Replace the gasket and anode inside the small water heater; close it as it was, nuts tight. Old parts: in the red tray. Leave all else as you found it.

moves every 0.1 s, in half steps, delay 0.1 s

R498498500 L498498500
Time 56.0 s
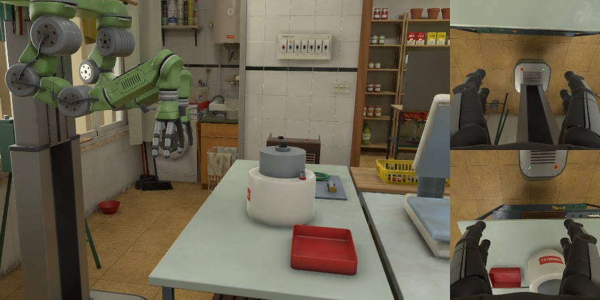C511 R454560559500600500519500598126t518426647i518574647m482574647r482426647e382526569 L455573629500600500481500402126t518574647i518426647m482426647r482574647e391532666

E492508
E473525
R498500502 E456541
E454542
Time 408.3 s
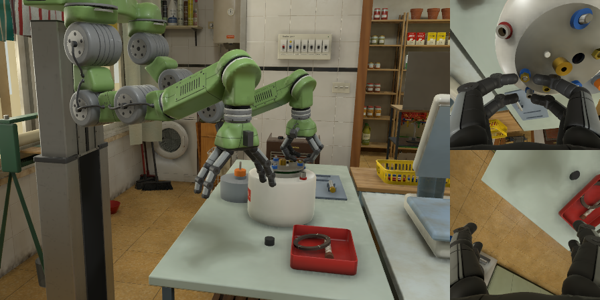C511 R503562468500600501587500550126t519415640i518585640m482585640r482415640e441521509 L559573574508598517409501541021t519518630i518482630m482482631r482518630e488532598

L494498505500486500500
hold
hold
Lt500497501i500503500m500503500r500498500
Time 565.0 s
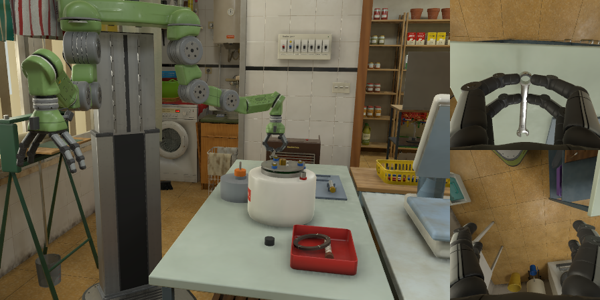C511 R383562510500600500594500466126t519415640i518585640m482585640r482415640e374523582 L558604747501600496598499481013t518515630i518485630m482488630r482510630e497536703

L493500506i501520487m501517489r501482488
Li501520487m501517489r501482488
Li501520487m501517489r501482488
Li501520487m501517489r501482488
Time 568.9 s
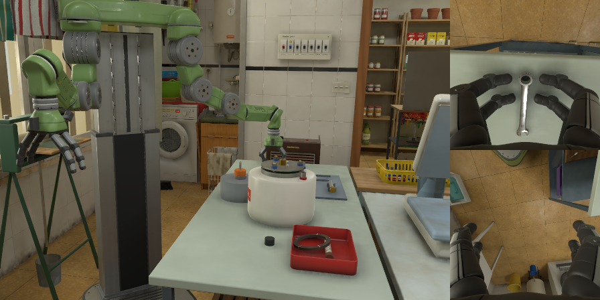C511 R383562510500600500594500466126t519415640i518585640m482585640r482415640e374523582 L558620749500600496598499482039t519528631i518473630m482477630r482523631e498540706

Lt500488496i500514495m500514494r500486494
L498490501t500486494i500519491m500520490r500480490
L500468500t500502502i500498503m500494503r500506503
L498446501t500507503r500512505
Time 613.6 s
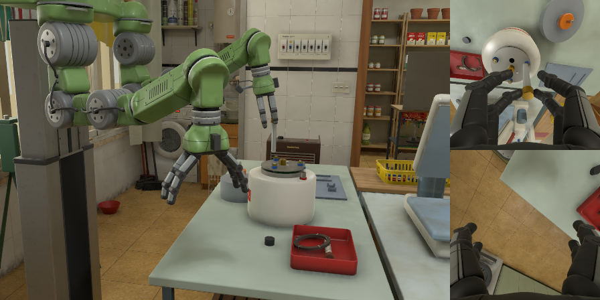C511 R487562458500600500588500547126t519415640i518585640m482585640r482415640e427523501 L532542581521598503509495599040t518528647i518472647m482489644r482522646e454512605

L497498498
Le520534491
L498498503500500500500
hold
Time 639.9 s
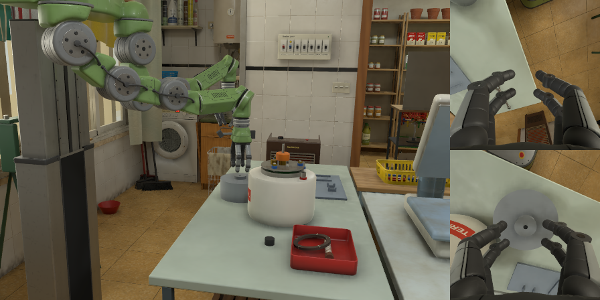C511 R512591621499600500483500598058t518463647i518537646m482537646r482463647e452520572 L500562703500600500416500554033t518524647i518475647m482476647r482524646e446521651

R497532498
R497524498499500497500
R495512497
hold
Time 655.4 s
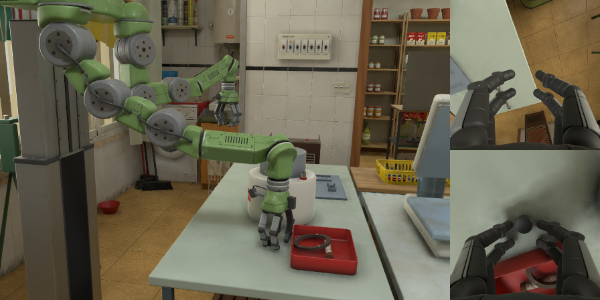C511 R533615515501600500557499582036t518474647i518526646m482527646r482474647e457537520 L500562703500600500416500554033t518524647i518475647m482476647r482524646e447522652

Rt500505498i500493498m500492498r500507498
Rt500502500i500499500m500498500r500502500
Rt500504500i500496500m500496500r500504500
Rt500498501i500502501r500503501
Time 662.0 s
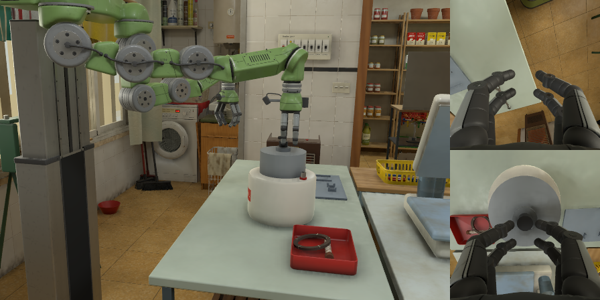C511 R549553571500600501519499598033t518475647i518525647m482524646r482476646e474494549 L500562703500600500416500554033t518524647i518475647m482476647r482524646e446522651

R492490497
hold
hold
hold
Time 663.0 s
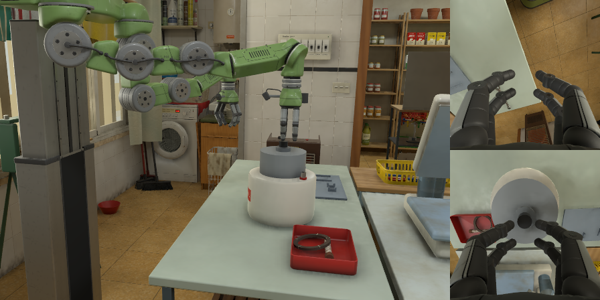C511 R548551571500600500519500598033t518475647i518525647m482524646r482476646e473492549 L500562703500600500416500554033t518524647i518475647m482476647r482524646e446522651

hold
Rt500503500i500497500m500497500r500502500
Rt500505500i500495500m500495500r500504500
Rt500505500i500495500
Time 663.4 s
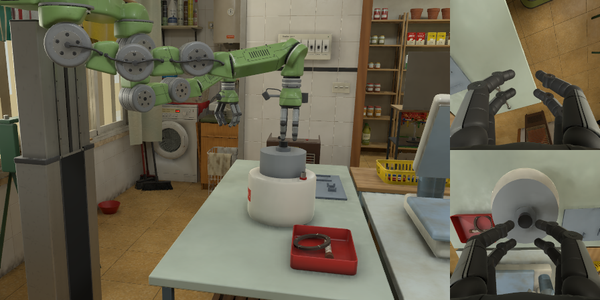C511 R548550571500600500519500598032t518476647i518524647m482524646r482476646e473493549 L500562703500600500416500554033t518524647i518475647m482476647r482524646e446522651

Rt500505500i500495500m500495500r500504500
Rt500505500i500495500m500495500r500504500
Rt500505500i500495500m500495500r500504500
Rt500505500i500495500m500495500r500504500
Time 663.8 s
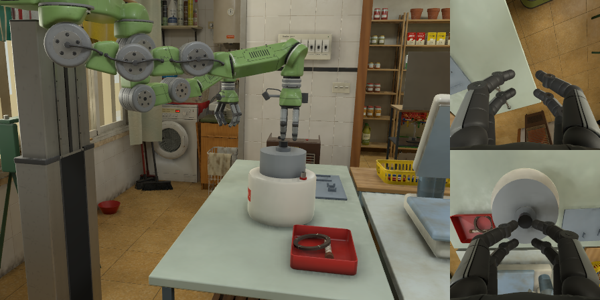C511 R548551571500600500519500598018t518483647i518518647m482517647r482482646e473493549 L500562703500600500416500554033t518524647i518475647m482476647r482524646e446522651

Rt500505500i500495500m500495500r500504500
Rt500505500i500495500m500495500r500504500
Rt500505500i500495500m500495500r500504500
Rt500505500i500495500m500495500r500504500
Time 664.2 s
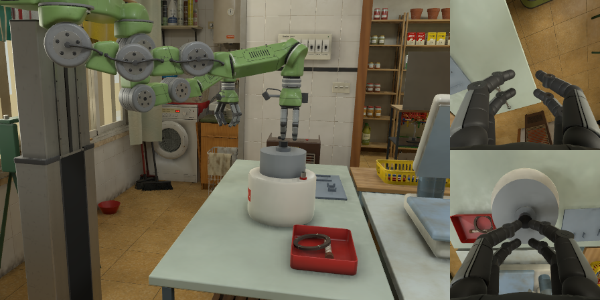C511 R548551571500600500519500598006t518489647i518512647m482512647r482486646e473493549 L500562703500600500416500554033t518524647i518475647m482476647r482524646e446522651

Rt500505500i500495500m500495500r500504500
Rt500504500i500495500m500495500r500505500
Ri500495500m500496500r500505500
R494500498r500505500
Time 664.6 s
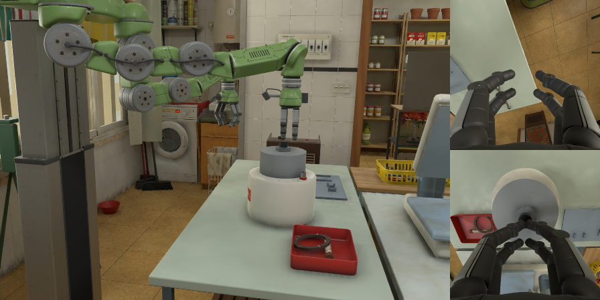C511 R548551571500600500519500598000t518494647i518508647m482506647r482491647e473493549 L500562703500600500416500554033t518524647i518475647m482476647r482524646e446522651

R494512498t500502499i500497498r500501499
R494522498t500506497i500492496m500493497r500505497
R494528498t500506498i500493497m500493497
R492538497t500510496i500486494m500487494r500512495
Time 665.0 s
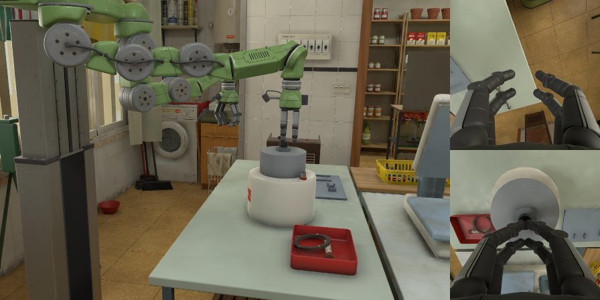C511 R548552571501600500519500598000t518494647i518507647m482505647r482492646e473493549 L500562703500600500416500554033t518524647i518475647m482476647r482524646e446522651

R493546496t500514494i500480490m500481490r500518491
R495548497t500514493i500479490m500480489r500520490
R495530497e497526501 Le502498501
R495506497e496518500
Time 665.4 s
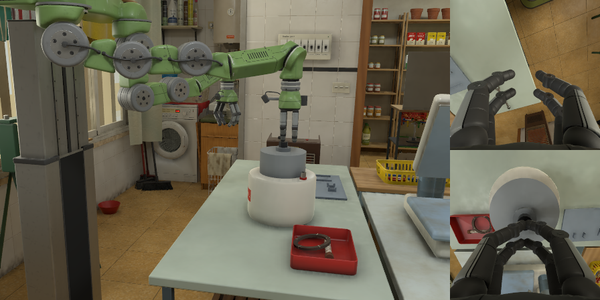C511 R548553571501600501519499598000t518496646i518507646m482504646r482493646e474493549 L499562703500600500416500554033t518524647i518475647m482476647r482524646e447522652

R495486497e496506502
R495470497e499494502
R494468498i500479489
hold
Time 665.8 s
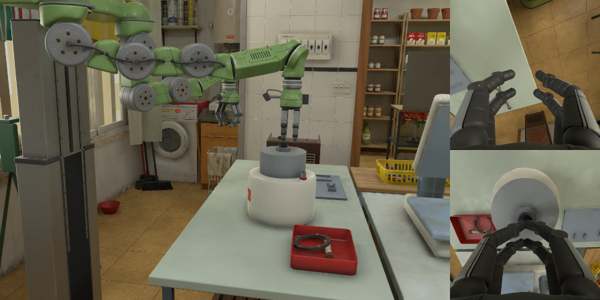C511 R548550571500600500519500598000t518496646i518506647m482504646r482493646e474493549 L500562703500600500416500554033t518524647i518475647m482476647r482524646e446521651

hold
hold
hold
hold
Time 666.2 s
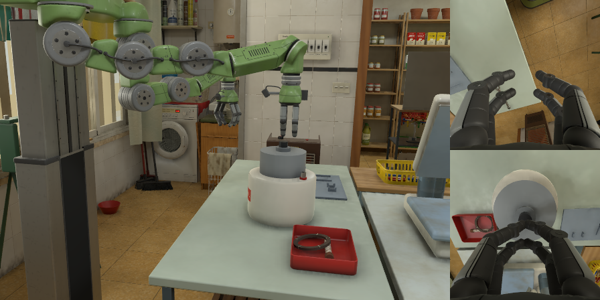C511 R548548571500600500519500598000t518496646i518506647m482504646r482493646e473492549 L500562703500600500416500554033t518524647i518475647m482476647r482524646e446521651

Rt500508497i500488495m500490495r500510496
R495498497t500503499i500495498m500497498r500503499
hold
Rt500503498
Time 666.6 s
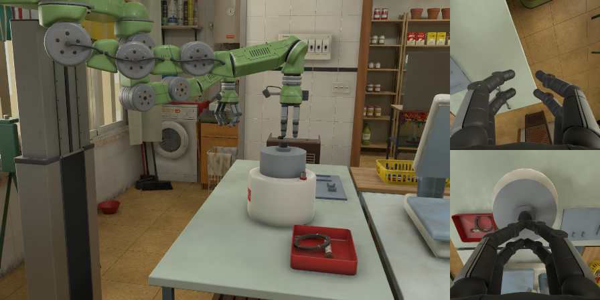C511 R548548571500600500519500598000t518495647i518507647m482505647r482493646e474492549 L500562703500600500416500554033t518524647i518475647m482476647r482524646e446521651

Ri500495497m500496498r500503498
Rt500503498
R494490491t500499499i500499499m500500499r500499499
R491472480t500483502i500515502m500516502r500485502
R488460456t500467501i500532502m500534502r500469502
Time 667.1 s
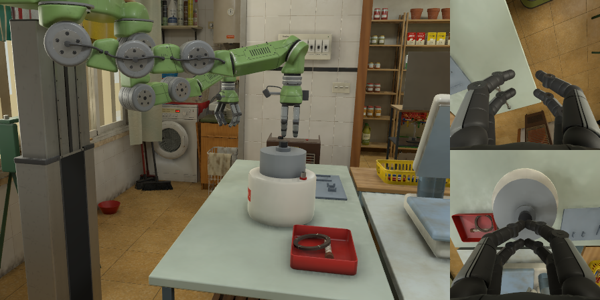C511 R548547570500600500519500598000t518493646i518507646m482506646r482491646e474492548 L500562703500600500416500554033t518524647i518475647m482476647r482524646e446521651

R482460424t500465500i500536500m500537500r500466501
R478464401
R472464387i500513498m500513498
R469464392t500498499r500496499
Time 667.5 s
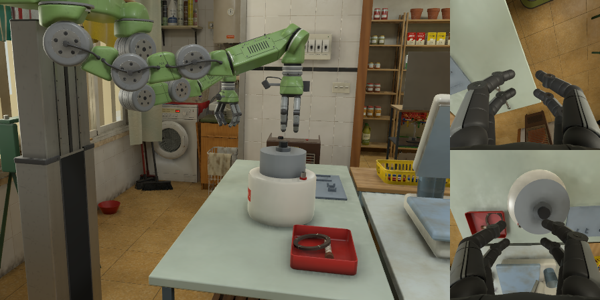C511 R546539554501600500519499598068t518457647i518542647m482541647r482458647e470495538 L500562703500600500416500554033t518524647i518475647m482476647r482524646e446521651

R469466404i500501500m500501500
R471470422
R477478440
R483486463t500501500i500499500m500499500r500501500
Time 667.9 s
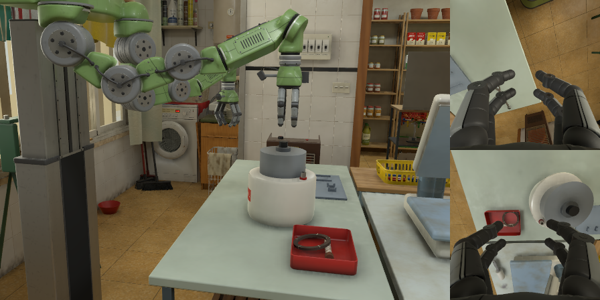C511 R541533537501600501519499598071t518456646i518544647m482544647r482456647e466494531 L500562703500600500416500554033t518524647i518475647m482476647r482524646e446521651

R490494482
hold
hold
hold
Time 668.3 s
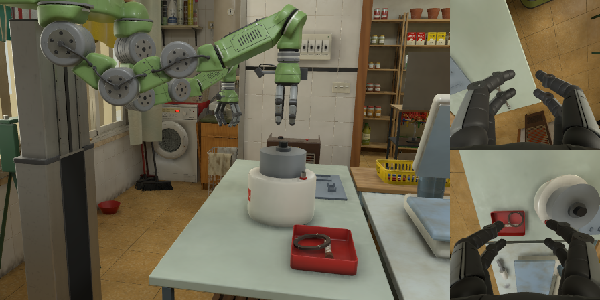C511 R539531532500600500519500598070t518457646i518543647m482543647r482457647e465493528 L500562703500600500416500554033t518524647i518475647m482476647r482524646e446521652

hold
hold
R496498500
hold
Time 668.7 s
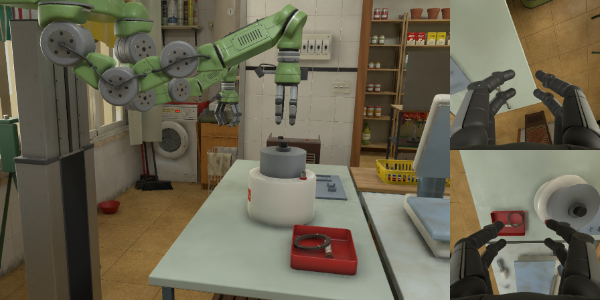C511 R539531532500600500519500598070t518457646i518543647m482543647r482457647e465493528 L500562703500600500416500554033t518524647i518475647m482476647r482524646e446521651

hold
hold
hold
hold
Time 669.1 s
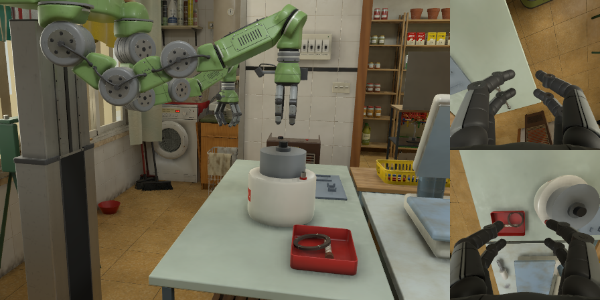C511 R539531532500600500519500598070t518457646i518543647m482543647r482457647e465493528 L500562703500600500416500554033t518524647i518475647m482476647r482524646e446521651

done
